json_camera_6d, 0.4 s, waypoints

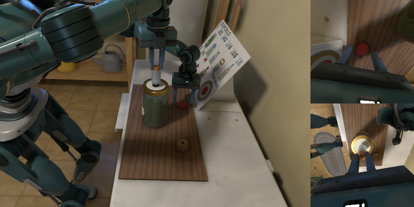R 4 -126 704, -3 78 63, 99 -8 15, 19. L 119 -18 918, -4 77 63, -100 -8 4, 59. Base. Camera 608, 4 -78 -63
{"right": {"position": [0.004, -0.126, 0.704], "rotation": [-0.168, -0.622, 0.765, 0.985, -0.083, 0.149], "gripper": 0.019}, "left": {"position": [0.119, -0.018, 0.918], "rotation": [-0.079, 0.631, -0.772, -0.996, -0.080, 0.036], "gripper": 0.059}, "base": [0.000, 0.000, 0.000]}

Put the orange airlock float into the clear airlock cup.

{"right": {"position": [0.004, -0.125, 0.705], "rotation": [-0.170, -0.617, 0.768, 0.985, -0.080, 0.154], "gripper": 0.000}, "left": {"position": [0.119, 0.000, 0.935], "rotation": [-0.079, 0.631, -0.772, -0.996, -0.081, 0.036], "gripper": 0.059}, "base": [-0.001, 0.000, 0.000]}
